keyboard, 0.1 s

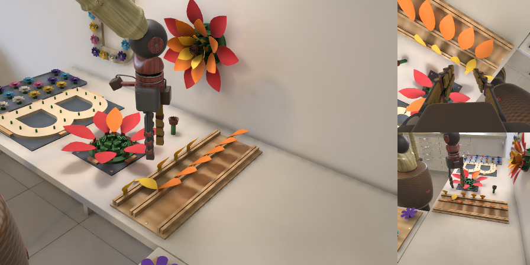R -86 527 815, 3 100 6, -8 6 -99, 53. Base. Camera 647, 3 51 86, 100 -6 0

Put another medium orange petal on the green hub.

> d12 s18 i1 e9
